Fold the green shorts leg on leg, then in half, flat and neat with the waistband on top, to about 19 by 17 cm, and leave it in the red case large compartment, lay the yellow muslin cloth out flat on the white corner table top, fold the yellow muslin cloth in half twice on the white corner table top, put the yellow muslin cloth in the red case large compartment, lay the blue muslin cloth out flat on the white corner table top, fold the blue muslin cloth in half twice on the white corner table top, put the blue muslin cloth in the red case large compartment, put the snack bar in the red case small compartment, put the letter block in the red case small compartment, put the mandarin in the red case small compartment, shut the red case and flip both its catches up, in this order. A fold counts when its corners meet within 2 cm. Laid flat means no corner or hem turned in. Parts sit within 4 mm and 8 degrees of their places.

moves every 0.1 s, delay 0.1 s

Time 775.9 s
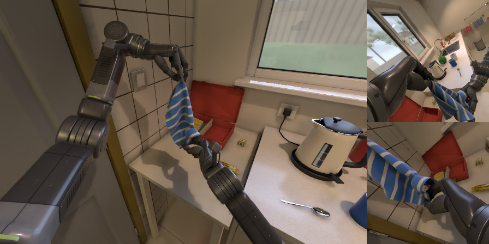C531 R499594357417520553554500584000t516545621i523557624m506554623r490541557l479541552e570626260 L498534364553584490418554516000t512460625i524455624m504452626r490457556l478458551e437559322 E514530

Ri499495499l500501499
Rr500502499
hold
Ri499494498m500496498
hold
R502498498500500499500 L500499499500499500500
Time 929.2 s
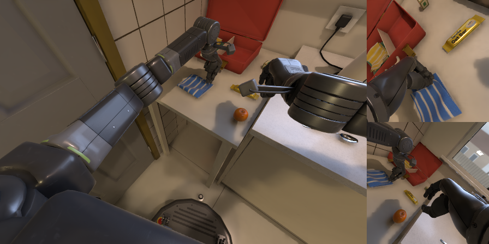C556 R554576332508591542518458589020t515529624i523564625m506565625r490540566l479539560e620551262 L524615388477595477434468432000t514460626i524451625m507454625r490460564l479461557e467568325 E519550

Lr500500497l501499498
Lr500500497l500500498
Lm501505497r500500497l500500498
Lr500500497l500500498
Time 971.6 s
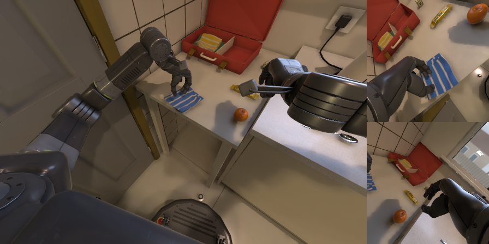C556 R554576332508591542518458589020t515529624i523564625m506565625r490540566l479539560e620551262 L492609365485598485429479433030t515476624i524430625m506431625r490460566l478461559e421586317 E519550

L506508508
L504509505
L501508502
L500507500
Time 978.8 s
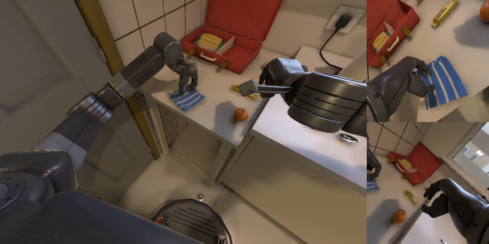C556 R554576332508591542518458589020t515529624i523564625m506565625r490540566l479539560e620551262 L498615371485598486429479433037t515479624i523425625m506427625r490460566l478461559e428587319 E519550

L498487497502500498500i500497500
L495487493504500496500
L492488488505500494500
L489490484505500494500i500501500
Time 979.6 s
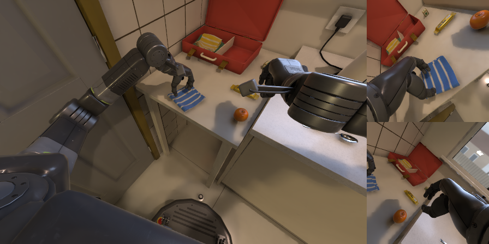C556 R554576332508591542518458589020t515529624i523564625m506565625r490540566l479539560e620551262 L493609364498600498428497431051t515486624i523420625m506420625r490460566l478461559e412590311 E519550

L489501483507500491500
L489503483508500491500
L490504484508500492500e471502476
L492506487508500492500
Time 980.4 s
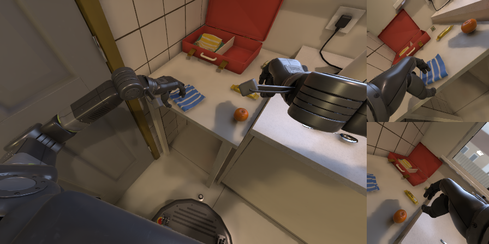C556 R554576332508591542518458589020t515529624i523564625m506565625r490540566l479539560e620551262 L487612354521596519431528434051t515486624i523420625m506420625r490460566l478461559e393594292 E519550

L500500499
hold
hold
hold
L502497501499501502500t500494500i501505500m500505500
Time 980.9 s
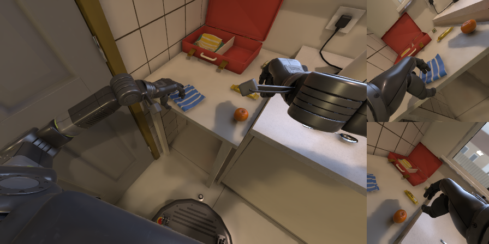C556 R554576332508591542518458589020t515529624i523564625m506565625r490540566l479539560e620551262 L487613354522595521431530434051t515486624i523420625m506420625r490460566l478461559e393594292 E519550

L504495504497501504500t500490500i501511500m500511500
L506493508496502505500t501496500i500502500m500502500
L508492509495502507500i500501500m500501500
L509492511494502508500t500497500i500504500m500503500
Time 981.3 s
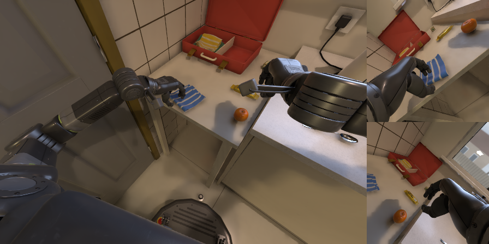C556 R554576332508591542518458589020t515529624i523564625m506565625r490540566l479539560e620551262 L488611356517597516428524434038t515479624i524426625m506426625r490460566l478461559e398593298 E519550

L511492512493503509500t500497500
L511493513493503509500t500496500m500504500
L511494513493503508500t500495499i499503499m500502499
L511496513493502508500t500499500i499500500m500501500
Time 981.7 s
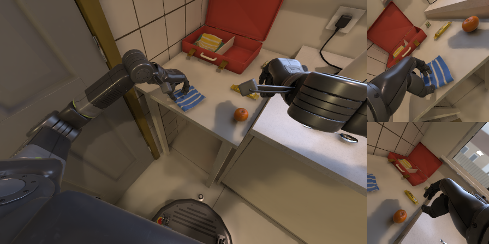C556 R554576332508591542518458589020t515529624i523564625m506565625r490540566l479539560e620551262 L492609362505600504424506436029t515475624i524431625m506431625r490460566l478461559e408590308 E519550

L511497513494501507500t500498500i500502500m500502500
L512498514495500506500t500494499i500504499m500504499r500499498l500500498
L512500514496500506500t500501500i500499500m500499500r500500501l501500500
L512500514496500506500r500500501
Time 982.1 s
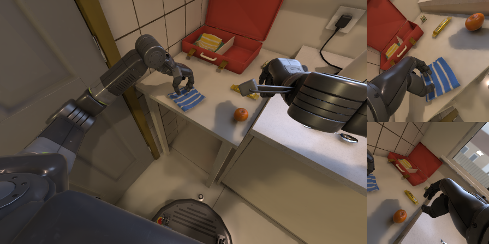C556 R554576332508591542518458589020t515529624i523564625m506565625r490540566l479539560e620551262 L496609367497600497423495436022t515471623i523434625m506434624r490460565l478461558e419588315 E519550

L512500514496500507500l500500501
L511500514496500506500
L510501512496500506500
L509503510496500505500
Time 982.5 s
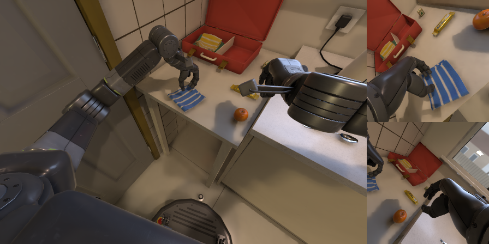C556 R554576332508591542518458589020t515529624i523564625m506565625r490540566l479539560e620551262 L500609373488599490424484437029t515475624i523431625m506431625r490460566l478461559e429584321 E519550

L507505507498500504500
L505509505
L503512503
L501511501
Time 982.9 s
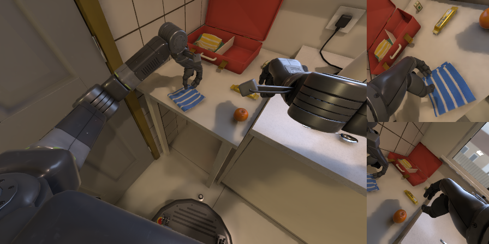C556 R554576332508591542518458589020t515529624i523564625m506565625r490540566l479539560e620551262 L503612376483598487425479438030t515475624i523431625m506431625r490460566l478461559e434583322 E519550

L500508500
hold
L500501499
hold
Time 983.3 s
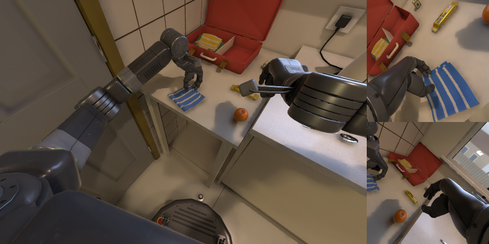C556 R554576332508591542518458589020t515529624i523564625m506565625r490540566l479539560e620551262 L503616376483598487425479438030t515475624i523431625m506431625r490460566l478461559e434584321 E519550

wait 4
L499500499
hold
hold
hold
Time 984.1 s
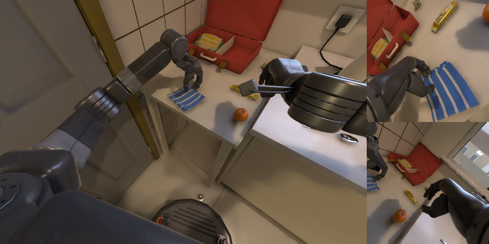C556 R554576332508591542518458589020t515529624i523564625m506565625r490540566l479539560e620551262 L503616376484598487425479438030t515475624i523431625m506431625r490460566l478461559e434585321 E519550

L499500500
L498500500i501500500
L497499501
L496499501
L496499501
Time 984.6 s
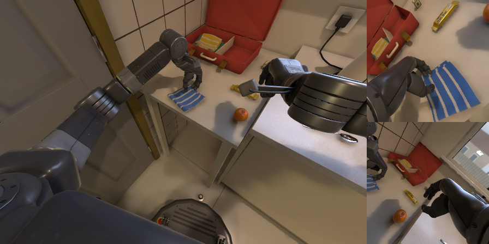C556 R554576332508591542518458589020t515529624i523564625m506565625r490540566l479539560e620551262 L502616377484598487424479438030t515475624i524431625m506431625r490460566l478461559e433585321 E519550

L496499501
L497499500
L497499500i499500500
L498499500
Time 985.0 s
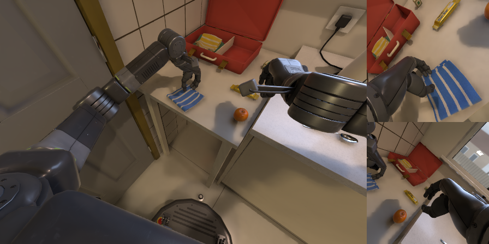C556 R554576332508591542518458589020t515529624i523564625m506565625r490540566l479539560e620551262 L501616377484598487425479438030t515475624i524431625m506431625r490460566l478461559e432584321 E519550

L498499500
hold
hold
hold
L500496499t500503500i500496500m500497500
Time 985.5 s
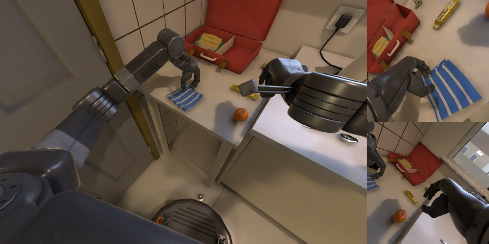C556 R554576332508591542518458589020t515529624i523564625m506565625r490540566l479539560e620551262 L500616377484598487425479438030t515476624i523431625m506430625r490460566l478461559e432584321 E519550

L499492499
L499488499500499499500
L497487497501498498500
L494486493502496497500i500501500
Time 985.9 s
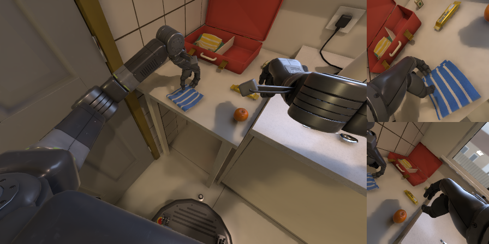C556 R554576332508591542518458589020t515529624i523564625m506565625r490540566l479539560e620551262 L500612377485598487425480437036t515478624i523427625m506428625r490460566l478461559e431583321 E519550

L490487489503495496500
L486489486504495496500
L484491484504495496500
L484493483503496496500
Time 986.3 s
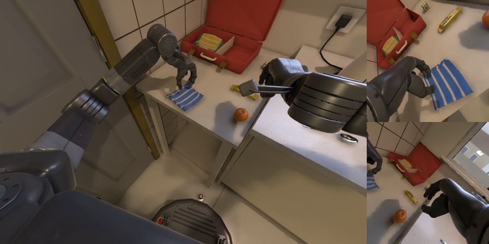C556 R554576332508591542518458589020t515529624i523564625m506565625r490540566l479539560e620551262 L494608371492599493429489430035t515478624i523428625m506428625r490460566l478461559e423585318 E519550

L486496484503497496500
R500499499 L486498484503498496500
L487499485503499496500
L487499485503500496500
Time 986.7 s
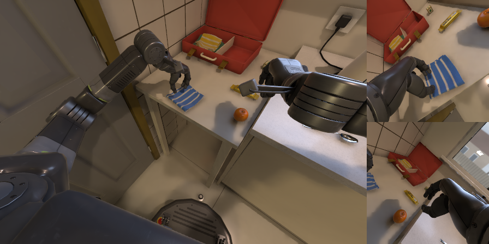C556 R554576332508591542518458589020t515529624i523564625m506565625r490540566l479539560e620551262 L490607366497600497431495428035t515478624i523428625m506428625r490460566l478461559e413588313 E519550

L487500485503500496500e476500486
L486501484503500497500
L486501484503500497500
L488502485503500497500
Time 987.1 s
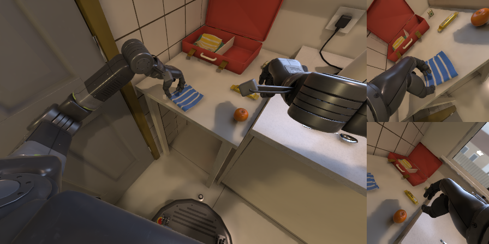C556 R554576332508591542518458589020t515529624i523564625m506565625r490540566l479539560e620551262 L485608360501600501431502428035t515478624i523428625m506428625r490460566l478461559e403588306 E519550

L489502486503500497500
L491502488502500497500
L493502491502500498500
L496501495
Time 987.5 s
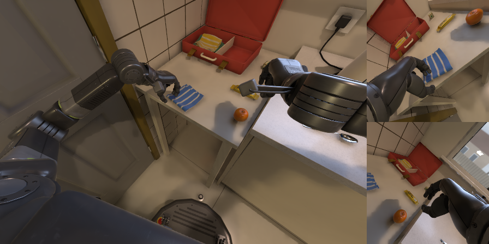C556 R554576332508591542518458589020t515529624i523564625m506565625r490540566l479539560e620551262 L481609356506600505431508428035t515478624i523428625m506428625r490460566l478461559e397588301 E519550

hold
hold
hold
hold
L498499497494501506500
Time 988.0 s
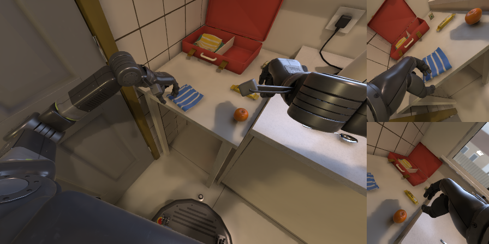C556 R554576332508591542518458589020t515529624i523564625m506565625r490540566l479539560e620551262 L481610356505600505431508428035t515478624i523428625m506428625r490460566l478461559e396588300 E519550

L496501495490501511500
L496502495492501509500
L496505495
L498504497499500501500
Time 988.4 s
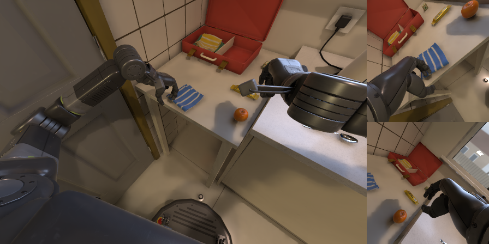C556 R554576332508591542518458589020t515529624i523564625m506565625r490540566l479539560e620551262 L479611354495600495430493429035t515478624i523428625m506428625r490460566l478461559e399587304 E519550

L500503499
L503502502
L504502503
L504502503
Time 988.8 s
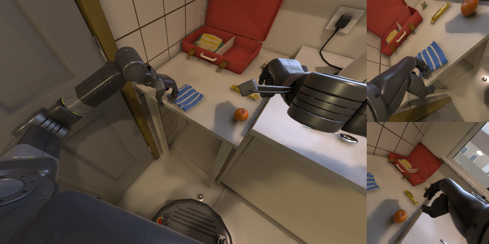C556 R554576332508591542518458589020t515529624i523564625m506565625r490540566l479539560e620551262 L480613355495600495430493429035t515478624i523428625m506428625r490460566l478461559e400587304 E519550

L504502502
L503502502
L503502502
L504502502
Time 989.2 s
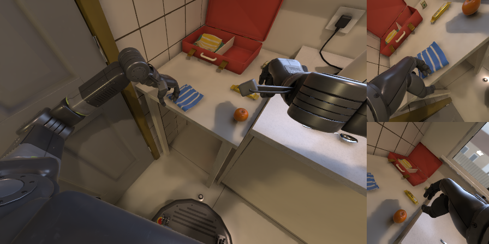C556 R554576332508591542518458589020t515529624i523564625m506565625r490540566l479539560e620551262 L481614356495600495430493429035t515478624i523428625m506428625r490460566l478461559e401588305 E519550

L504503502
L504503503
L504502503
L503502502
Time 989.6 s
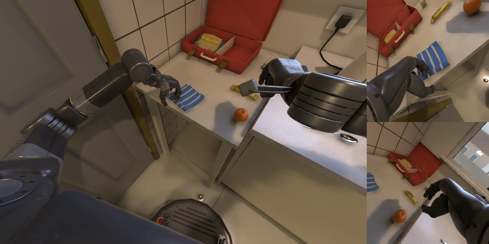C556 R554576332508591542518458589020t515529624i523564625m506565625r490540566l479539560e620551262 L482616357495600495430493429035t515478624i523428625m506428625r490460566l478461559e403589305 E519550

L503502501
L502502501
hold
hold
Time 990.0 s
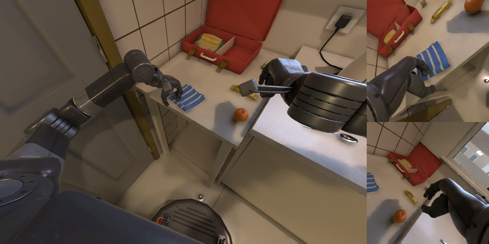C556 R554576332508591542518458589020t515529624i523564625m506565625r490540566l479539560e620551262 L483617358495600495430493429035t515478624i524429625m506428625r490460566l478461559e404590306 E519550

hold
hold
Li501499500
L501500499
hold
Li500498501
hold
Lm500500501
hold
Li500497500
hold
Lm500499500
L500500499
hold
hold
Lm500499500
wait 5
Li500499501m500499501
hold
hold
L500501499
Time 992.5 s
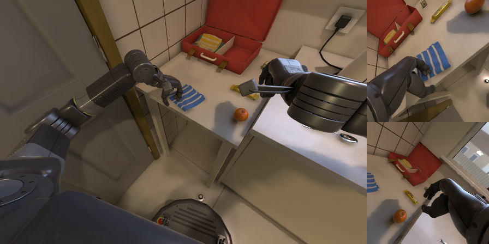C556 R554576332508591542518458589020t515529624i523564625m506565625r490540566l479539560e620551262 L483617358495600495430493429035t515478624i524428626m506428626r490460566l478461559e404590306 E519550

hold
L500500499i500498500
hold
Lm500499500
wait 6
L500497499
L500495499t500503501i501495500m499496500
L500492499501500499500t500509500i501488499m500490499
L500490498502500498500t500510500i500491499
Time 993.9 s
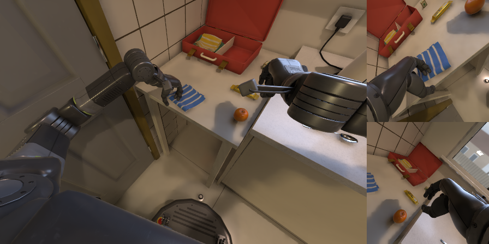C556 R554576332508591542518458589020t515529624i523564625m506565625r490540566l479539560e620551262 L483615358496600496430494429049t515484624i524419625m506421625r490460566l478461559e404589306 E519550

L500490496505500496500m500494500
L502492495507500494500i499500500
L503495494507500492500
L504496494507500492500
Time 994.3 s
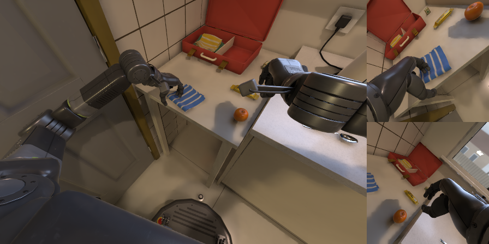C556 R554576332508591542518458589020t515529624i523564625m506565625r490540566l479539560e620551262 L484612357503600503430504429056t515489624i523418625m506417625r490460566l478461559e400590303 E519550

L503498494507500492500
L503501494508500493500
L503504495508500493500
L503506495507500493500
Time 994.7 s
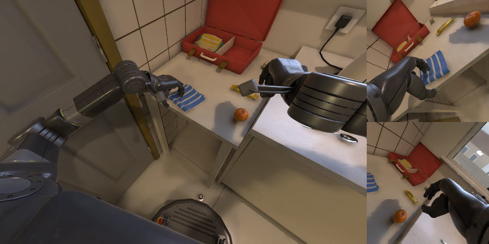C556 R554576332508591542518458589020t515529624i523564625m506565625r490540566l479539560e620551262 L486613356513598514431519430056t515489624i523418625m506417625r490460566l478461559e396592297 E519550

L502506496505500494500
L501505497504500495500
L501503498
hold
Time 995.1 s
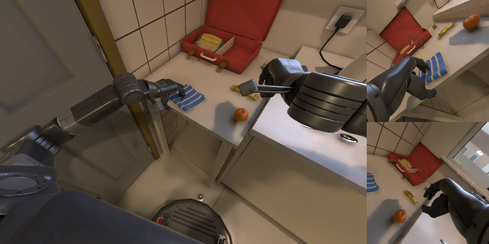C556 R554576332508591542518458589020t515529624i523564625m506565625r490540566l479539560e620551262 L487615355520596520433528432056t515489624i523418625m506417625r490460566l478461559e393593293 E519550

hold
hold
L500502499501499500500
L500506499502499499500
L501508499
